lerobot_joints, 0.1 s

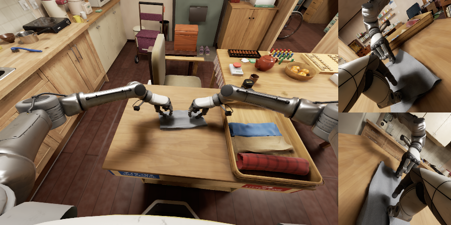R joints 56 50 -71 93 114 -38 -57, 616 -103 22, 1 24 -97, 6 97 24, 10, tips 16 32 134, 16 70 135, 7 47 80, -11 44 72. L joints 54 43 -66 93 102 -39 -47, 622 52 21, 2 -24 -97, -7 97 -24, 8, tips 16 -34 134, 16 -70 136, 7 -47 80, -11 -43 72. Torso joints 745. Base. Camera 132 5 638, 63 4 -78, 7 -100 0
{"right_j1.pos": 56.1, "right_j2.pos": 49.8, "right_j3.pos": -70.8, "right_j4.pos": 93.1, "right_j5.pos": 113.7, "right_j6.pos": -38.1, "right_j7.pos": -56.6, "right_grip.pos": 10, "right_thumb_x.pos": 15.5, "right_thumb_y.pos": 32.2, "right_thumb_z.pos": 134.3, "right_index_x.pos": 16.5, "right_index_y.pos": 69.8, "right_index_z.pos": 135.1, "right_middle_x.pos": 7.0, "right_middle_y.pos": 47.0, "right_middle_z.pos": 80.0, "right_ring_x.pos": -10.8, "right_ring_y.pos": 43.8, "right_ring_z.pos": 71.6, "left_j1.pos": 53.5, "left_j2.pos": 43.4, "left_j3.pos": -66.3, "left_j4.pos": 92.7, "left_j5.pos": 102.0, "left_j6.pos": -39.5, "left_j7.pos": -47.1, "left_grip.pos": 8, "left_thumb_x.pos": 15.8, "left_thumb_y.pos": -34.0, "left_thumb_z.pos": 134.0, "left_index_x.pos": 16.2, "left_index_y.pos": -69.9, "left_index_z.pos": 135.6, "left_middle_x.pos": 7.1, "left_middle_y.pos": -46.6, "left_middle_z.pos": 79.6, "left_ring_x.pos": -10.9, "left_ring_y.pos": -43.3, "left_ring_z.pos": 71.6, "t1.pos": 745.3, "forward.pos": 0.0, "left.pos": 0.0, "turn_left.pos": 0.0}

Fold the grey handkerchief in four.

{"right_j1.pos": 55.9, "right_j2.pos": 49.3, "right_j3.pos": -69.7, "right_j4.pos": 91.0, "right_j5.pos": 114.7, "right_j6.pos": -39.6, "right_j7.pos": -58.2, "right_grip.pos": 11, "right_thumb_x.pos": 15.6, "right_thumb_y.pos": 30.4, "right_thumb_z.pos": 134.0, "right_index_x.pos": 16.4, "right_index_y.pos": 69.5, "right_index_z.pos": 135.1, "right_middle_x.pos": 6.9, "right_middle_y.pos": 47.2, "right_middle_z.pos": 79.9, "right_ring_x.pos": -10.8, "right_ring_y.pos": 43.8, "right_ring_z.pos": 71.7, "left_j1.pos": 53.3, "left_j2.pos": 43.7, "left_j3.pos": -66.0, "left_j4.pos": 92.7, "left_j5.pos": 102.3, "left_j6.pos": -39.8, "left_j7.pos": -47.7, "left_grip.pos": 14, "left_thumb_x.pos": 14.8, "left_thumb_y.pos": -27.8, "left_thumb_z.pos": 135.1, "left_index_x.pos": 15.9, "left_index_y.pos": -70.1, "left_index_z.pos": 135.6, "left_middle_x.pos": 7.1, "left_middle_y.pos": -46.6, "left_middle_z.pos": 79.7, "left_ring_x.pos": -10.9, "left_ring_y.pos": -43.3, "left_ring_z.pos": 71.7, "t1.pos": 745.1, "forward.pos": 0.0, "left.pos": -0.1, "turn_left.pos": 0.0}
